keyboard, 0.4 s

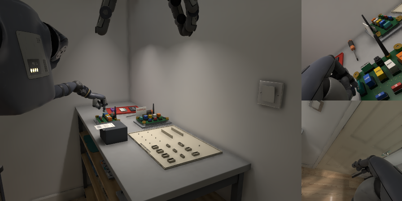R -9 -40 304, 0 100 0, 100 0 6, 96, tips 15 -12 123, 21 106 124, 4 106 125, -13 107 122, -28 104 102. L -307 344 1280, 23 97 11, -87 25 -43, 0, tips 21 -44 81, 17 -48 124, 6 -44 74, -10 -40 66, -22 -39 60. Base. Camera 414, 0 21 98, 100 0 0

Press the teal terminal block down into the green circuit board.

L> a1 f9
